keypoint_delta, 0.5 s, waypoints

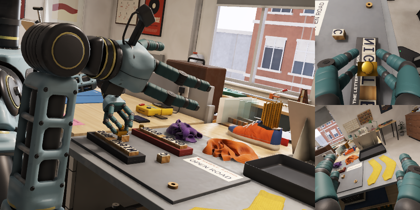R 36 60 610, 74 12 67, 59 37 -72, 112, tips 19 -66 131, 19 66 131, -19 66 131, -19 -66 131. L -85 345 1281, 46 69 -56, -78 0 -63, 30, tips 19 23 131, 19 -23 131, -19 -25 131, -19 25 131. Base. Camera 458, 2 19 98, 99 -13 0

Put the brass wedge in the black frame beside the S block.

R500500500500500500500500500 L419504607491502497499502500t500500500i500500500m500520494r500481494 B500500500
